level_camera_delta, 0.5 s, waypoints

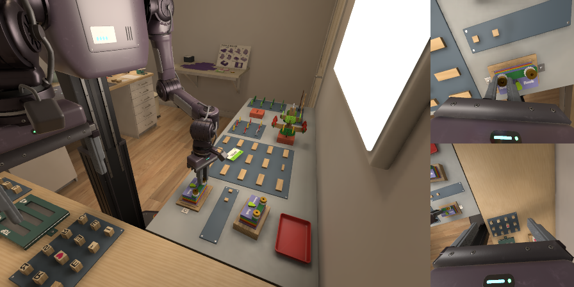R -226 230 234, 0 100 0, -54 0 -84, 110. L -30 531 598, 1 100 0, -67 0 -74, 20. Base. Camera 595, 2 53 85, 100 -3 0

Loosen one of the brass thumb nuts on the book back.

R501500501500500500500 L500500500500365500493 B500500500
